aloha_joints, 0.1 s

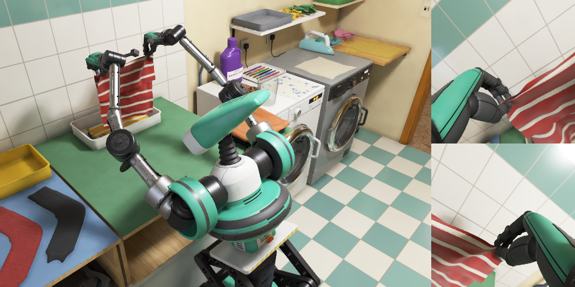R joints 138 13 -65 38 57 -70 24, 771 -150 1248, 49 4 -87, 87 -2 49, 0, tips 14 38 124, 23 49 125, 6 50 124, -10 43 56, -22 42 51. L joints 133 11 -63 45 52 -70 31, 770 86 1222, 50 -6 -87, -87 1 -50, 0, tips 17 -40 123, 24 -55 125, 6 -55 124, -11 -43 56, -22 -42 51. Torso joints 106. Base. Camera -539 716 1791, 59 -59 -55, -70 -71 0
[2.323, 0.192, -1.104, 0.782, 0.906, -1.216, 0.546, 0.00, 0.017, -0.040, 0.123, 0.024, -0.055, 0.125, 0.006, -0.055, 0.124, -0.011, -0.043, 0.056, -0.022, -0.042, 0.051, 2.400, 0.233, -1.129, 0.658, 0.994, -1.214, 0.419, 0.00, 0.014, 0.038, 0.124, 0.023, 0.049, 0.125, 0.006, 0.050, 0.124, -0.010, 0.043, 0.056, -0.022, 0.042, 0.051, 0.106, 0.000, 0.000, 0.000]

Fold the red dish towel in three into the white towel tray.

[2.323, 0.196, -1.104, 0.790, 0.905, -1.219, 0.548, 0.00, 0.017, -0.056, 0.117, 0.022, -0.047, 0.122, 0.005, -0.048, 0.121, -0.011, -0.044, 0.055, -0.021, -0.041, 0.051, 2.400, 0.237, -1.129, 0.666, 0.994, -1.216, 0.422, 0.00, 0.017, 0.058, 0.117, 0.021, 0.041, 0.122, 0.005, 0.042, 0.120, -0.010, 0.042, 0.056, -0.021, 0.041, 0.051, 0.106, 0.012, -0.005, -0.001]
